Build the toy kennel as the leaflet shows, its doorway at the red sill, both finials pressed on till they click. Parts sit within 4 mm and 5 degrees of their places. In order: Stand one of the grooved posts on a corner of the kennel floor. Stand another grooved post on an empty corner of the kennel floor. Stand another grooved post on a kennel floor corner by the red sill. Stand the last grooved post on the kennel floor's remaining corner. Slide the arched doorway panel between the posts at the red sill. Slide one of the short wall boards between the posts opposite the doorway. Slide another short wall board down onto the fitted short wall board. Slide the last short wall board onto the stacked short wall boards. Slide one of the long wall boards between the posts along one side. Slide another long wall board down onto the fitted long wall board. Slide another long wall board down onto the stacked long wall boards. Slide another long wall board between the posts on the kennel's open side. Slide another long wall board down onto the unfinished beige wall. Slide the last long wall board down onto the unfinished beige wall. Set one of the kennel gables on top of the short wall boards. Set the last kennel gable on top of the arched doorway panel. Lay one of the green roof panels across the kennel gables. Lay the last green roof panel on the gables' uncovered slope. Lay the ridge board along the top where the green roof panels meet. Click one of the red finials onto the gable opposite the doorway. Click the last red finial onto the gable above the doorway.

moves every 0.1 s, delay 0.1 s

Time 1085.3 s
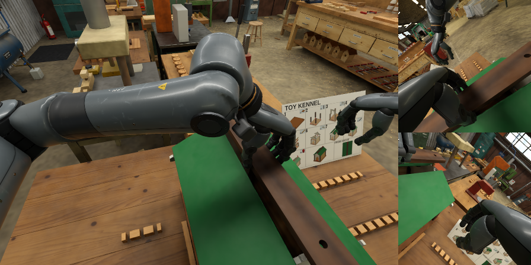C543 R594582337500600500457500590022t516527624i525566624m506566625r486566621e621526228 L533578313501600494404500473050t517488624i526421625m506421625r485421621e422556309 E500543

hold
hold
L499499501
hold
hold
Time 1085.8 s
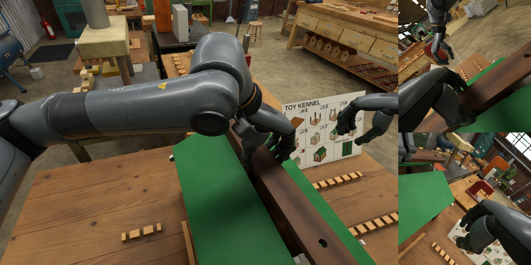C543 R594582337500600500457500590022t516527624i525566624m506566625r486566621e621526228 L533577314501600494404500473050t517488624i526421625m506421625r485421621e422556308 E500543

hold
L500500499501501500500
L501502499502502499500
L501504499502502499500
L500504500
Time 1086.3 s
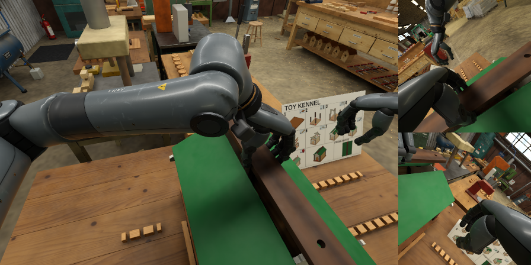C543 R594582337500600500457500590022t516527624i525566624m506566625r486566621e621526228 L533578314502600496403501475050t517488624i526421625m506421625r485421621e421556308 E500543

L500503500
L500503500
L500503499
L500503499
